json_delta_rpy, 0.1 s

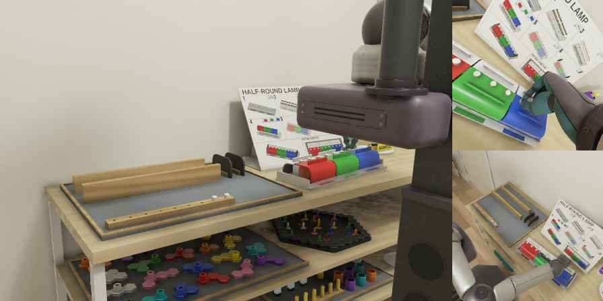R 467 -397 88, 0 0 -100, 99 11 0, 0, tips 15 38 125, 16 54 126, 7 43 74, -10 40 66, -22 39 60. Base. Camera -440 708 369, 81 -54 -22, -55 -83 1

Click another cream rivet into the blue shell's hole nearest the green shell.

{"arm": {"position": {"x": -0.1, "y": -0.1, "z": -0.9}, "thumb": {"thumb_x": 0.0, "thumb_y": 1.2, "thumb_z": 0.0}, "index": {"index_x": 0.4, "index_y": -1.7, "index_z": -1.1}}}
